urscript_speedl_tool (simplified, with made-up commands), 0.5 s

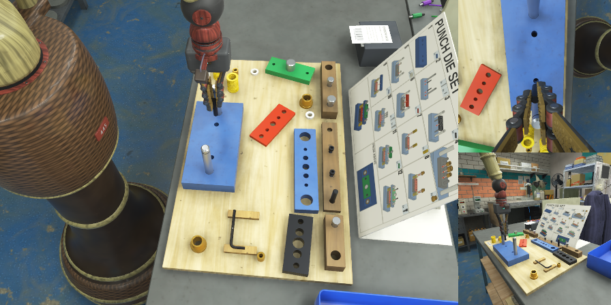R -77 763 652, 0 100 0, -100 0 10, 9. Base. Camera 1774, -5 84 54, 100 5 0

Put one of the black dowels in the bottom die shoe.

speedl(in_tool([-0.002, 0.003, 0.030, 0.00, 0.01, 0.00]), a=5)
rq_move(255)
set_base([0.000, 0.000, 0.000])
